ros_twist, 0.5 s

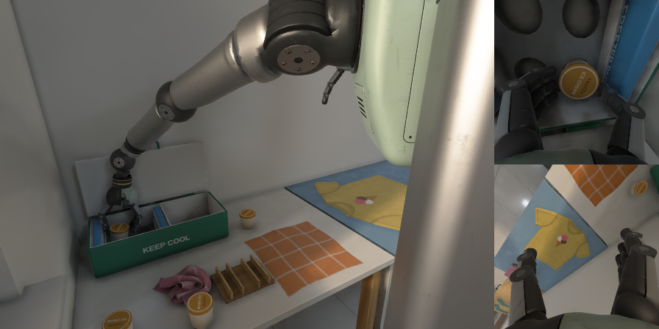R 551 103 460, 0 0 -100, 0 100 0, 126, tips 0 -75 145, 23 74 147, 0 74 147, -23 74 147. L 281 834 73, -14 15 -98, -62 75 21, 63, tips 0 42 145, 23 -38 146, 0 -39 147, -23 -38 146. Base. Camera -415 216 573, 92 22 -34, 22 -97 -3

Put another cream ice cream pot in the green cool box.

right_twist: {linear: {x: 0.000, y: 0.000, z: 0.000}, angular: {x: 0.00, y: 0.00, z: 0.00}}
right_gripper: {position: 0.126}
right_thumb: {thumb_x: 0.000, thumb_y: 0.000, thumb_z: 0.000}
right_index: {index_x: 0.000, index_y: 0.000, index_z: 0.000}
right_middle: {middle_x: 0.000, middle_y: 0.000, middle_z: 0.000}
right_ring: {ring_x: 0.000, ring_y: 0.000, ring_z: 0.000}
left_twist: {linear: {x: 0.025, y: -0.050, z: 0.146}, angular: {x: -0.01, y: -0.01, z: 0.03}}
left_gripper: {position: 0.070}
left_thumb: {thumb_x: 0.000, thumb_y: 0.009, thumb_z: 0.000}
left_index: {index_x: 0.000, index_y: -0.013, index_z: 0.000}
left_middle: {middle_x: 0.000, middle_y: -0.010, middle_z: -0.001}
left_ring: {ring_x: 0.000, ring_y: -0.013, ring_z: 0.000}
cmd_vel: {linear: {x: 0.000, y: 0.000}, angular: {z: 0.000}}
